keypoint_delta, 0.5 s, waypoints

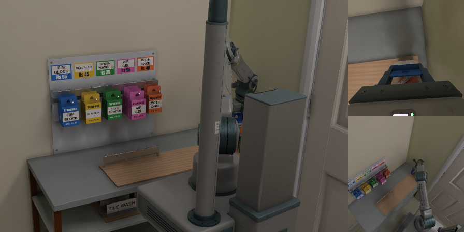R 304 722 1909, -11 97 23, 89 0 46, 63. Base. Camera 818, 1 34 94, 100 -3 0

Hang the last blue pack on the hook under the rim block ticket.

R336455425503499502495499499 B500500500
